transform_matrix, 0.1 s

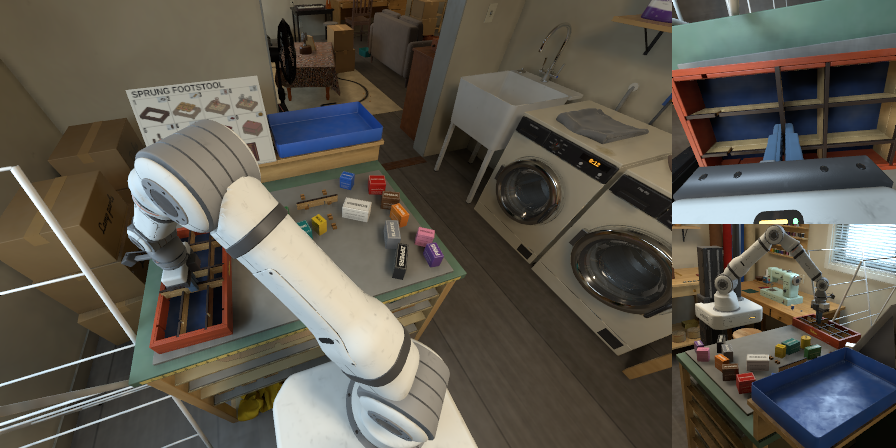R 469 388 70, 0 1 -100, 100 -2 0, 4. Base. Camera -1 126 715, 65 -20 -73, -30 -95 0
matrix: 0.023 1.000 0.001 0.469 1.000 -0.023 0.007 0.388 0.007 0.001 -1.000 0.070; gripper: 0.004
base: 0.000 0.000 0.000

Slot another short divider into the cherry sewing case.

matrix: 0.024 1.000 0.001 0.469 1.000 -0.024 0.007 0.388 0.007 0.001 -1.000 0.059; gripper: 0.000
